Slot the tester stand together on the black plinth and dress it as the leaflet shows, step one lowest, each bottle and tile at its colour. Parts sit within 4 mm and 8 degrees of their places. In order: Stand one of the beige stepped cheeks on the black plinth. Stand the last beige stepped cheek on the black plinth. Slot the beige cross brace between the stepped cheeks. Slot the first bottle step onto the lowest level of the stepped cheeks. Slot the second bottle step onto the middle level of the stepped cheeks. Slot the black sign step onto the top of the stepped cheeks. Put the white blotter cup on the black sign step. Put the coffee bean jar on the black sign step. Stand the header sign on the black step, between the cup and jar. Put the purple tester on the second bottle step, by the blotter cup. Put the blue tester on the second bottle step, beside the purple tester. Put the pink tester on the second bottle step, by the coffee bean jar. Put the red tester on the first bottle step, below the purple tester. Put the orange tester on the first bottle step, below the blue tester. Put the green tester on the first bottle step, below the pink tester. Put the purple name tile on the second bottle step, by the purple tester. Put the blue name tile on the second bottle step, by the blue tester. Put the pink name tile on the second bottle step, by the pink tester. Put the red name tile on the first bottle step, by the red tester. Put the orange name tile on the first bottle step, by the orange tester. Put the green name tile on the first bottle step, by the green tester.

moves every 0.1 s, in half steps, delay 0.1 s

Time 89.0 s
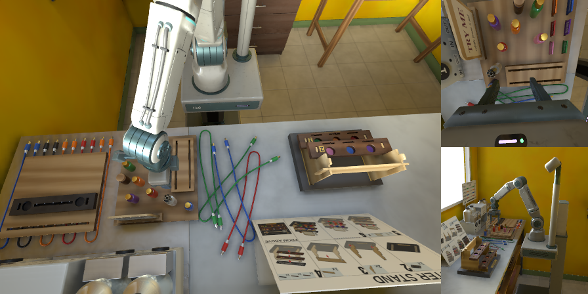C567 R457650290496600500492500600066e491542357

R389520479
R389520481
R389518481
R389518479
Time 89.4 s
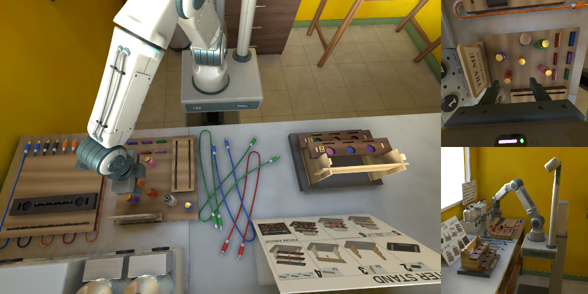C567 R434654286496600500492500600066e480549347

R389520479
R391520480
R391520482
R389518481
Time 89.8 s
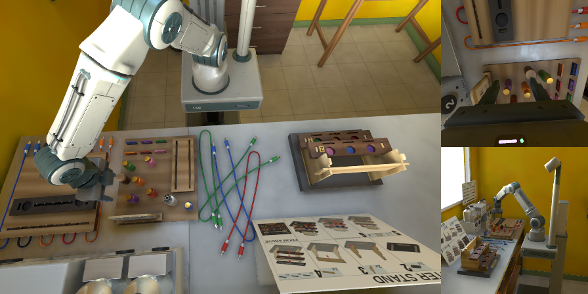C567 R411658282496600499492500600066e467559340

R389520479
R389520479501500502500
R391520480
R389518479
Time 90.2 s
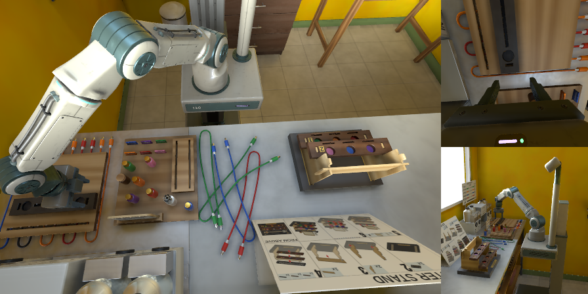C567 R388662278496600500492499600066e452574334

R391520480
R402524481
R419526484
R449530490
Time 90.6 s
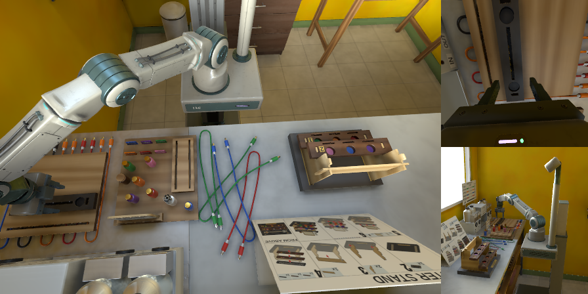C567 R368667274496600500492499600066e435596332

R476530495
R495520496
hold
hold
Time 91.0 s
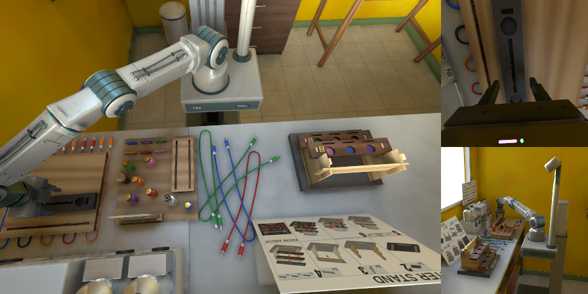C567 R365671273496600500492500600066e432603332

hold
R500498500
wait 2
R500510500
R499522498
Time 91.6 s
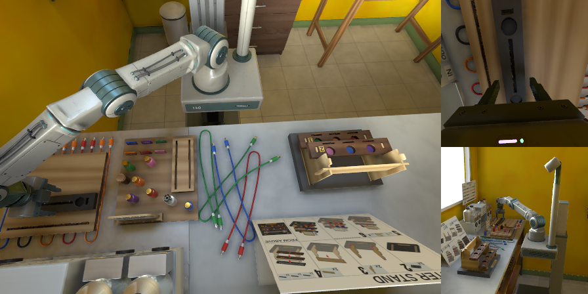C567 R365672273495600500492500600066e432603332

R499532498501500498500
R498536499
R499532502
R500524500
